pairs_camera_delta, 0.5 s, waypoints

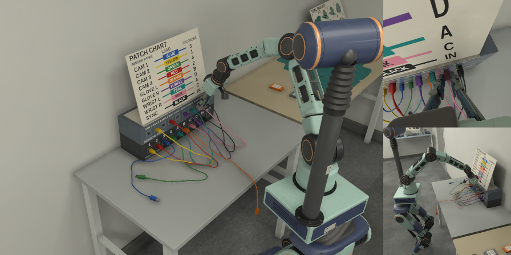R 48 -106 1921, -35 55 76, 67 -42 61, 16. Base. Camera 1149, 0 -82 -57

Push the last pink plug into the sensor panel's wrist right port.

position x=-11 y=-6 z=+8 rotation rx=+0.2 ry=-0.3 rz=+0.5 grip=-16 | base forward=+0 left=+0 turn_left=+0.0
